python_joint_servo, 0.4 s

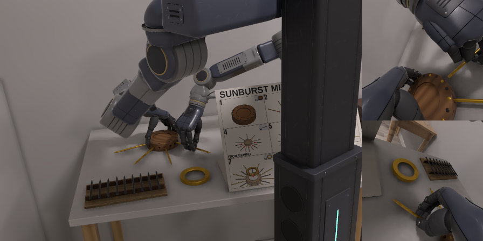R joints 29 64 -105 70 109 -54 -79, 433 -31 829, 0 0 -100, -31 95 0, 1, tips 14 39 124, 23 56 125, 6 55 126, -10 43 56, -22 42 51. L joints 9 52 -55 42 75 -63 -69, 573 11 831, 0 0 -100, -14 99 0, 96, tips 15 19 120, 21 -110 122, 4 -109 124, -12 -103 121, -28 -102 104. Torso joints 647. Base. Camera -626 634 1479, 79 -47 -40, -54 -84 -9
right.servo_j([0.504, 1.121, -1.839, 1.223, 1.904, -0.949, -1.386])
right.gripper.move(0.001)
right.move_thumb(0.014, 0.039, 0.124)
right.move_index(0.023, 0.056, 0.125)
right.move_middle(0.006, 0.055, 0.126)
right.move_ring(-0.010, 0.043, 0.056)
right.move_little(-0.022, 0.042, 0.051)
left.servo_j([0.158, 0.902, -0.959, 0.730, 1.314, -1.102, -1.197])
left.gripper.move(0.096)
left.move_thumb(0.015, 0.019, 0.120)
left.move_index(0.021, -0.110, 0.122)
left.move_middle(0.004, -0.109, 0.124)
left.move_ring(-0.012, -0.103, 0.121)
left.move_little(-0.028, -0.102, 0.104)
torso.move(0.647)
base.move(0.000, 0.000, 0.000)

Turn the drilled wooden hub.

right.servo_j([0.479, 1.106, -1.819, 1.166, 1.917, -0.977, -1.439])
right.gripper.move(0.000)
right.move_thumb(0.015, 0.053, 0.120)
right.move_index(0.022, 0.050, 0.123)
right.move_middle(0.006, 0.047, 0.122)
right.move_ring(-0.010, 0.042, 0.056)
right.move_little(-0.021, 0.041, 0.051)
left.servo_j([0.157, 0.902, -0.958, 0.726, 1.314, -1.101, -1.201])
left.move_thumb(0.010, 0.009, 0.122)
left.move_index(0.020, -0.098, 0.126)
left.move_middle(0.005, -0.102, 0.125)
left.move_ring(-0.012, -0.100, 0.122)
